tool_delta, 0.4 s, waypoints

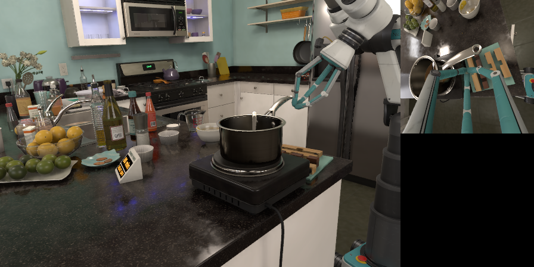R 281 172 850, -56 81 19, 83 56 1, 0, tips 0 -6 199, 5 2 200, -5 2 200. Base. Camera 371, -2 28 96, 100 5 0

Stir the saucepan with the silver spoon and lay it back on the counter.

R507494506500498497500t500504499i493496497m507496497 B500500500
